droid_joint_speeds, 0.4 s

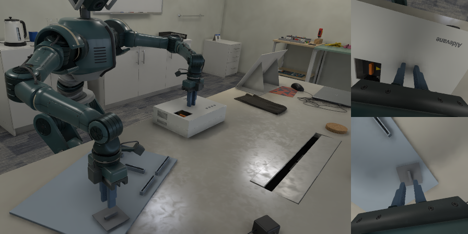R joints 72 71 -78 61 -92 83 -71, 455 -582 73, 0 1 -100, 88 -48 0, 21. L joints 84 36 -91 93 85 -86 -147, 487 155 99, 0 0 -100, 41 91 0, 22. Torso joints 330. Base. Camera 766 -1111 578, -25 89 -40, 95 30 7

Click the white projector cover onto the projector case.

[0.00, 0.01, 0.00, 0.03, 0.00, -0.01, 0.03, 0.81, 0.17, 0.03, 0.08, 0.09, 0.13, -0.17, 0.04, 0.80, 0.005, 0.000, 0.000, 0.000]
